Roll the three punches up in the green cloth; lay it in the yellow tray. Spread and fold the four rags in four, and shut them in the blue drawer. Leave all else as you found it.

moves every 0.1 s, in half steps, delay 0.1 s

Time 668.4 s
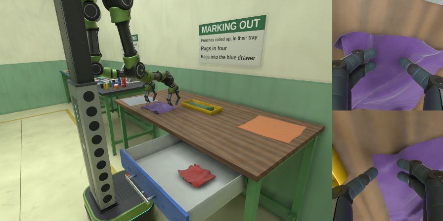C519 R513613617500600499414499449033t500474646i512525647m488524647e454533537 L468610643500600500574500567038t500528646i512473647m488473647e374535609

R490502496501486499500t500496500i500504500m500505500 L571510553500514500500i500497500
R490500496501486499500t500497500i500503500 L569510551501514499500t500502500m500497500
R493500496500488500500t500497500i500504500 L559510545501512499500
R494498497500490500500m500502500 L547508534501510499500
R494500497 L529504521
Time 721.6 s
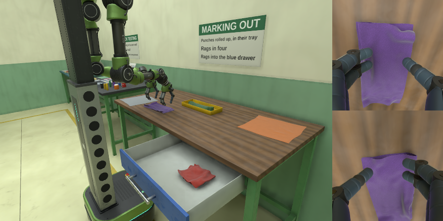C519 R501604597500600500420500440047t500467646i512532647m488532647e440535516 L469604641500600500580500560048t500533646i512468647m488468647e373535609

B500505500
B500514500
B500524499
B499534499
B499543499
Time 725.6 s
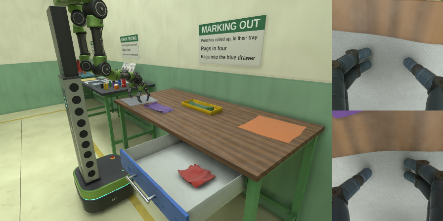C519 R447618667500600500416500446051t500466646i512533647m488534647e388535589 L417618714500600500584500555051t500535646i512466647m488466647e323535681

R498504499
hold
hold
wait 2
R498502499 L498502499
R498504499 L498506499
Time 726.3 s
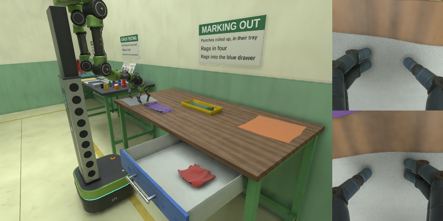C519 R447619667500600500416500446051t500466646i512533647m488534647e388535589 L417619714500600500584500555051t500535646i512466647m488466647e324535681

R498506499 L498508499
R498506499 L498510499
Rt500499500i500501500
L498508499
Lt500501500
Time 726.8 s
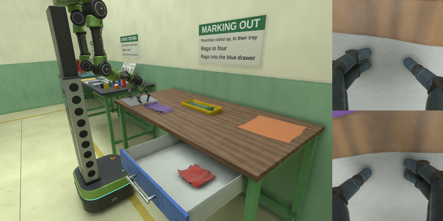C519 R447619667500600500416500446051t500465646i512533646m488534647e388535589 L417619714500600500584500555051t500535645i512466646m488466646e324535681

Rm500501500
hold
R498506499t500499500
hold
Ri500502501
Rt500501500i500501500
Rt500504499i500497500m500497500 L498506499t500496500i500503500m500503500
R500506500t500508499i500495500m500494500 Lt500493499i500505500m500506500
Rt500509498i500493499m500493499 L500506500t500490498i500507499m500508499
Rt500509498i500492499m500492499 Lt500490498i500509499m500509499
Rt500507499i500493499m500493499 Lt500492499i500508499m500508499
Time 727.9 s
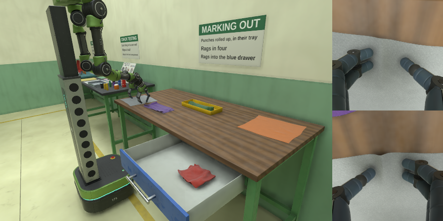C519 R447619667499600500416499446037t500474644i512528645m488529646e388535590 L417619714500600500584500555037t500526644i512471645m488472646e324535681

Rt500504500i500495500 Lt500496500
Rt500501501 Li500503500
R500504500t500499501i500499501m500498501 L500504500t500501501i500501501m500501501
R500506500t500498501m500499501
Rm500500501 L500506500t500502501
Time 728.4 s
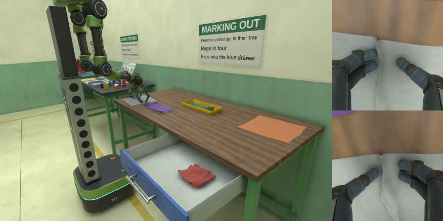C519 R447619668500600500416500446030t500478644i512524645m488525646e388535590 L417619714500600500584500555029t500522644i512476645m488477645e324535681

Rt500498501i500500501
Rt500498501 L500506500t500502501
R501506498t500497501i500501501m500501501 Lt500503501i500499501m500499501
Rt500496501i500502501m500502501 Lt500504501i500498501m500497501
Rt500495501i500503501 Lt500505501i500497501m500497501
Rm500502501 Lt500505501i500497501m500496501
R498506499t500496501m500502501 Lt500505501i500496501
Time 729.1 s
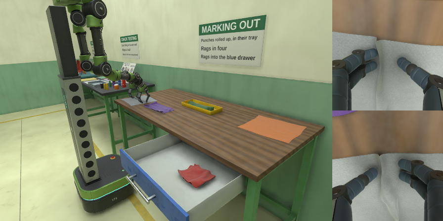C519 R447619668500600500416500446033t500475645i512525646m488525646e388535590 L417619714500600500584500555032t500525645i512476646m488476646e325535682

Rt500499501i500501501m500501501 Lt500502501i500499501m500499501
Rt500503500i500498500m500498500 L498506499i500499501m500499501
R498506499t500506499i500496500m500495499 Lt500499500i500501500m500501500
Lt500495499i500503500m500504500
Rt500505498i500496499m500495499 Lt500494498i500504499m500504499
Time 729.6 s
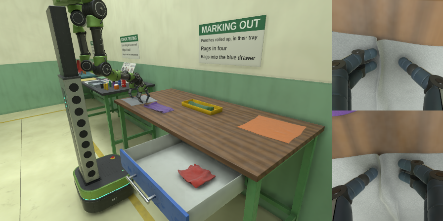C519 R447619668500600500416500446028t500478644i512523646m488523646e388535590 L418619714500600500584500555033t500525645i512475646m488476646e325535682

Rt500505499i500495500m500496500 L500506500t500491498i500507499m500507499
R501506498t500505499m500496499 Lt500489497i500509498m500509498
Rt500506499i500494499m500494499 Lt500490497i500509498m500509498
Rt500507498i500494499m500493499 Lt500492498i500508499m500508499
L500504500
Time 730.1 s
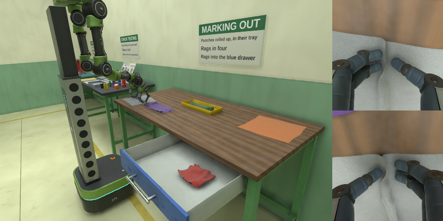C519 R447620668500600500416500446014t500485643i512517644m488517645e388535590 L418620714500600500584500555008t500512641i512486644m488486644e325535682

R498500499t500503500 L498500499t500510504i500493503m500492503
Ri500498500 Li500490504m500489504
Rt500501500i500498500m500498500 Li500488504m500488504
Rt500502500i500498500m500498500 Lt500505502i500490503m500490503
Ri500498500m500498500 Lt500503501m500492502
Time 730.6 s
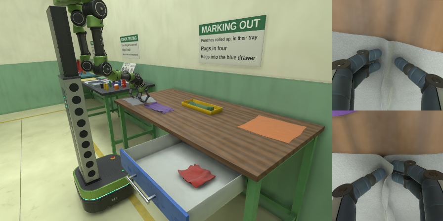C519 R447620668500600500416500446007t500489642i512513644m488513644e388535590 L418619714500600500584500555023t500521645i512481646m488481646e325535682

Lt500502501i500493502m500493502
Rt500499501i500500501m500500501 Lt500502501i500494502
Rt500498501i500501501m500501501 Lt500501501i500495502
R500500500t500497501 L496506499t500497500i500501500m500502500
R500504500t500496502i500503502m500503501 Lt500492497i500507498m500507498
R500506500t500495503i500504502m500504502 Lt500488496i500510497m500511497
Rt500496502i500503502m500503502 Lt500491497m500509498
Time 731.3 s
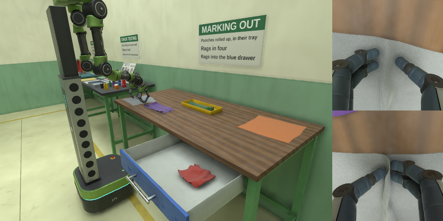C519 R447619668500600500416500446008t500487644i512513645m488513645e388535590 L418619714500600500584500555019t500517644i512481646m488481646e325535682

Rt500499501i500501501m500501501 L500504500t500492497i500508498m500508498
R498508499t500502500i500498500m500497500 L500504500t500495499
Rt500506498i500496499m500495499 L500504500t500497500i500503500
Ri500495499 L500504500i500502500
R498506499m500496499 L500506500t500500501i500501501m500500501
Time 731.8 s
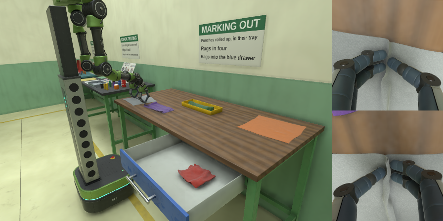C519 R448619668500600500416500446004t500490643i512511645m488511645e388535590 L418620714500600500584500555001t500508642i512490644m488491644e325535682

Rt500501500i500498500m500498500 Lt500502501i500499501m500499501
Ri500500501m500499500 Lt500504502i500498502m500498502
R501506498t500499501i500501501
Rt500502500i500499500m500497500 Lt500501501i500499501m500500501
Li500500501
R500508500t500507497i500495498m500494498 L500508500t500496499i500503500m500503500
Rt500508497i500494498m500493498 Lt500493497i500506498m500505498
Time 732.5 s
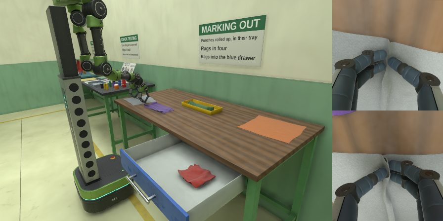C519 R448619668500600500416500446002t500491643i512510645m488510645e389535591 L418620714500600500584500555001t500509643i512490644m488490644e325535682

R503506500t500511495i500491497m500490496 L500506500t500488494i500510496m500510496
R503506500t500511495i500491497m500489496 Lt500488494
Rt500514492i500488495m500486494 L499506502t500486493i500511496m500511496
Rt500514492 Li500512496
Ri500488495
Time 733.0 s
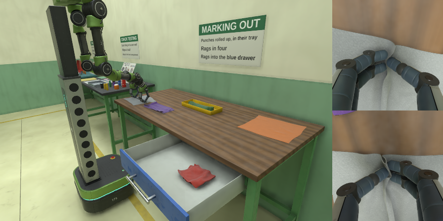C519 R448620669500600500416500446000t500494642i512508644m488510645e389535591 L418620714500600500584500555000t500507642i512492644m488493644e326535682

Rt500514493m500485494 Lm500511496
Lt500485492
L500508500
Li500512495m500511495
R501508498
L497506500
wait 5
R501504498 L498502499
R501500498 L498498499
R501492498 L500492500
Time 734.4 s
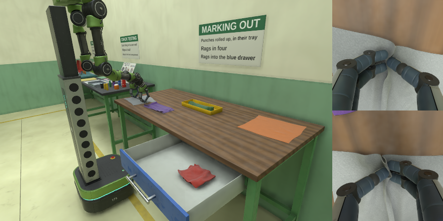C519 R448619669500600500416500446000t500494642i512508645m488509645e389535591 L418620714500600500584500555000t500507642i512492644m488493644e326535682

R501484498 L500484500
R502474501 L500474500
R503468503i500487494 L500466500t500486493
R506462505t500513493 L502460501
R510460506 L504460501
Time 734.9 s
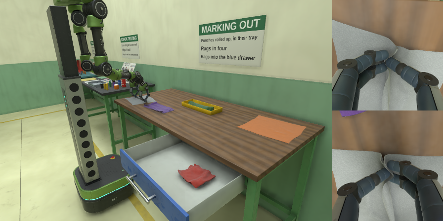C519 R449615669500600500416500446000t500495642i512507645m488507645e388535590 L419615715500600500584500555000t500506642i512493644m488493644e324535681

R510464506 L506464502
R509470505 L506470502m500511495
R505480504
hold
hold
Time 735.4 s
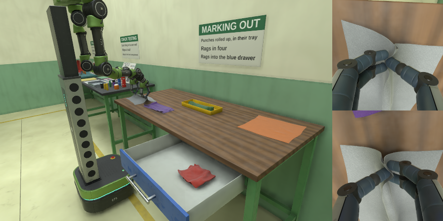C519 R451610670500600500416500446000t500495642i512507645m488507645e389535591 L420610715500600500584500555000t500506642i512493644m488493644e324535681

R498498499
hold
hold
R505492504 L503490503
R511482509 L509478508
R518466516 L517464514
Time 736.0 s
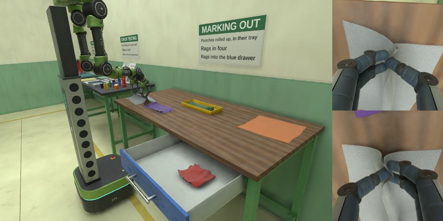C519 R451609671500600500416500446000t500495642i512507645m488507645e389535591 L420609716500600500584500555000t500506642i512493644m488493644e325535682

R527456521 L523452520
R532448525 L527446524
R535446527 L529442525
R535444527 L529440525
R533444529 L529440525500498500500
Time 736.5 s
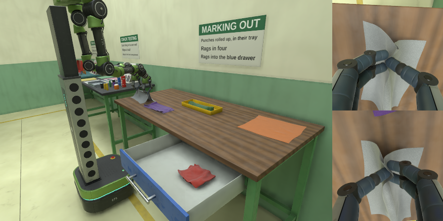C519 R457599676500600500416500446000t500495642i512507645m488507645e392535596 L426599720500600500584500555000t500506642i512493644m488493644e329535683

R535444527500498500500 L530440526500496500500
R533444529500496500500 L530442526500492500500
R533444529500494500500 L530442526500490500500
R533446529500494500500 L530444526500488500500
R529454525500494500500 L527452524
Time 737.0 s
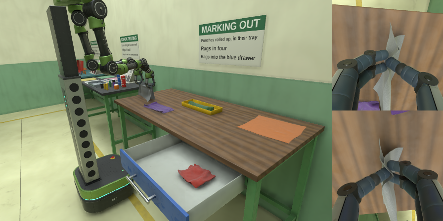C519 R464588682500600500417500444000t500495642i512507645m488507645e398534603 L432587726500600500581500559000t500506642i512493644m488493644e336534686

R523464520 L521462518502492501500
R515476510 L512476510
R506486505500498500500 L505486504
hold
hold
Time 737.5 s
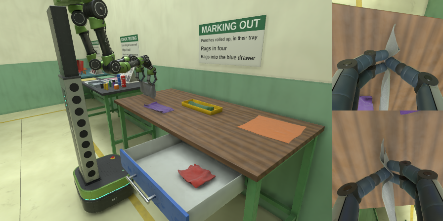C519 R467584685500600500418499442000t500495642i512507645m488507645e400534606 L435582728499600500579500561000t500506642i512493644m488493644e340534687

R498498499
hold
hold
hold
hold
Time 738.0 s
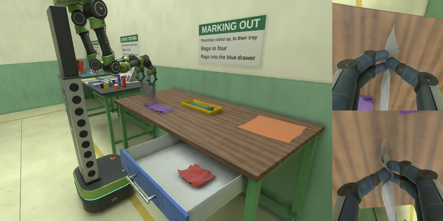C519 R467584685499600500418499442000t500495642i512507645m488507645e400533606 L435582728499600500579500561000t500506642i512493644m488493644e340534687

L498498499
hold
hold
hold
hold
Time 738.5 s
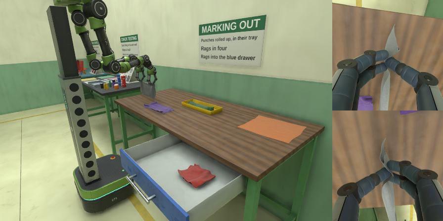C519 R467584685500600500418499442000t500495642i512507645m488507645e400533606 L435582728500600500579500561000t500506642i512493644m488493644e340534687

hold
hold
hold
hold
R492504493501500498500 L491506495500500497500
R484512488504500495500 L484512488501500496500
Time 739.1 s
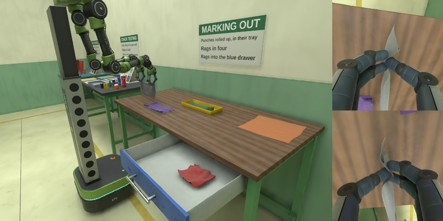C519 R467584685500600500418500442000t500495642i512507645m488507645e400534606 L435582728500600500579500561000t500506642i512493644m488493644e340534687

R473522479505500491500 L472522481504500493500
R463528473506500490500 L463530473508500491500
R457534468508500488500 L457534468509500489500
R454534468509500489500 L454538465508500488500
R455536466510500488500 L452536467509500487500
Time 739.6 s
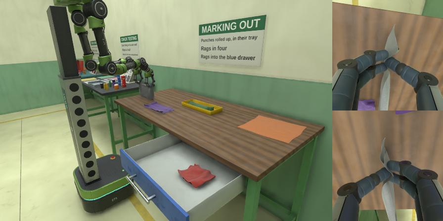C519 R461589680506600504419507442000t500495642i512507645m488507645e393535597 L428588723506600504579493561000t500506642i512493644m488493644e329535683

R455538466510500488500 L454538468509500487500
R455538466510500485500 L454540468510500485500
R454538468510500485500 L455540466510500485500
R455540469510500485500 L455540466512500484500
R457540468512500484500 L455540466512500484500
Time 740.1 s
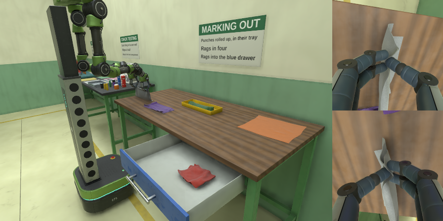C519 R453597674515598511420519443000t500495642i512507645m488507645e385535584 L420596717515598511577481561000t500506642i512493644m488493644e315535679

R457542468512500484500 L455542469512500484500
R457542468513500482500 L455544469513500482500
R458544469514500481500 L457546471514500481500
R460544470515500479500 L457548468515500479500
R460546470517498478500 L458548469517502478500i500512495
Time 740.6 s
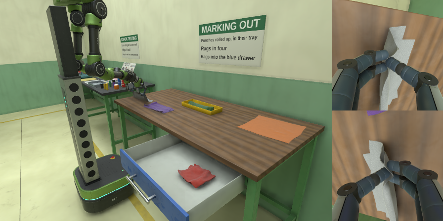C519 R445605668527594520423534446000t500495642i512507645m488507645e381533573 L412605711527594521574466559000t500505642i512493644m488493644e302532679

R461548472517498478500 L458548469515502476500
R463550473517498478500 L461550472515502476500
R464548477517498478500 L463550473514500478500
R470542479514500481500 L471544478513500479500
R478532486513500485500 L479534482512500484500
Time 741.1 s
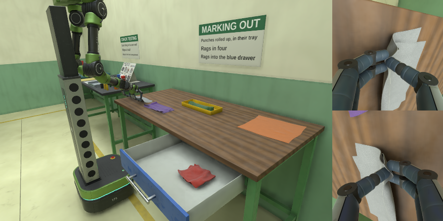C519 R438615663541586530430550450000t500495642i512507645m488507645e382531567 L405615706540587530568450554000t500506642i512493644m488493644e297531683

R487520491 L488520490
R493510496
hold
hold
L498500499
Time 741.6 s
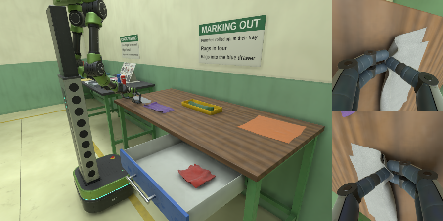C519 R437618662544584533431555452000t500495642i512507645m488507645e384531566 L403617705544584533566445552000t500506642i512493644m488493644e297531685

hold
Rt500511494i500489495m500489495 Lt500488494i500510496m500510496
R498498499t500508496i500492496m500491496 Lt500490496i500508497m500508497
R498496499t500507497i500493497m500493497 L498498499t500492496i500507497m500507497
Rt500504499i500496498m500495498 L497496497t500495498i500504498m500505498
R497496497t500495502i500503501m500503500 L497494497t500504501i500497500m500497500
R497496497t500490504i500507502m500507502 L497494497t500510503i500493502m500493502
R497494497t500488504i500508502m500509502 L497494497t500511503i500492502m500491502
R497494497t500489502i500508501m500509501 Lt500511503i500491502m500491502
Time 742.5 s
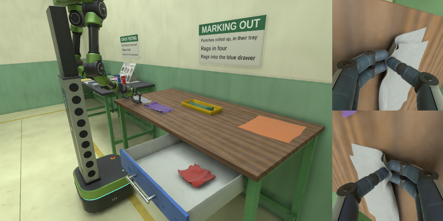C519 R436617661544584533431555452004t500489644i512511646m488511646e384531566 L403617704544584533566445552005t500511644i512489646m488489645e296531685

R497494497t500495500m500505500 L496494499t500506501
R494494498t500496500i500505500m500505500 L494494498t500505500i500495500m500496500
R491492495t500497500i500504500m500504500 L491492495i500496500m500497500
R488490492t500497500 L488490492
R486488488t500497500i500503500m500503500 L485488490t500502500i500498500m500497500
